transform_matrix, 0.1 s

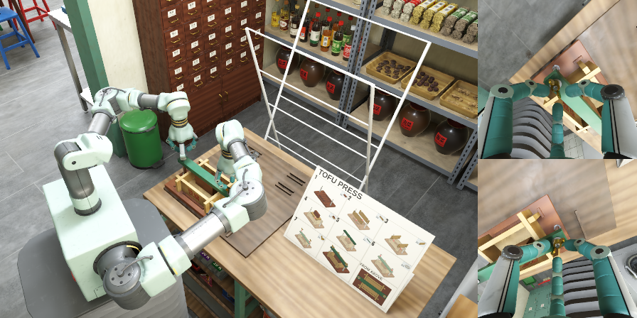R 496 84 170, 0 -1 -100, -67 -74 0, 27, tips 0 -22 147, 19 11 147, -19 11 146. L 424 332 157, 0 0 -100, 100 9 0, 28, tips 0 22 133, 19 -11 133, -19 -11 132. Base. Camera 17 -775 1243, 37 62 -69, 86 -51 1
right matrix: 0.743 -0.670 0.003 0.496 -0.670 -0.743 -0.006 0.084 0.006 0.002 -1.000 0.170; gripper: 0.027; thumb: 0.000 -0.022 0.147; index: 0.019 0.011 0.147; middle: -0.019 0.011 0.146
left matrix: -0.093 0.996 0.002 0.424 0.996 0.093 -0.004 0.332 -0.004 0.001 -1.000 0.157; gripper: 0.028; thumb: 0.000 0.022 0.133; index: 0.019 -0.011 0.133; middle: -0.019 -0.011 0.132
base: 0.000 0.000 0.000

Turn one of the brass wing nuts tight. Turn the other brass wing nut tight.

right matrix: 0.996 -0.088 -0.004 0.496 -0.088 -0.996 -0.002 0.086 -0.003 0.002 -1.000 0.170; gripper: 0.028; index: 0.020 0.011 0.147
left matrix: -0.673 0.740 0.002 0.426 0.740 0.673 -0.003 0.334 -0.004 0.000 -1.000 0.157; thumb: 0.000 0.023 0.133; middle: -0.020 -0.011 0.132
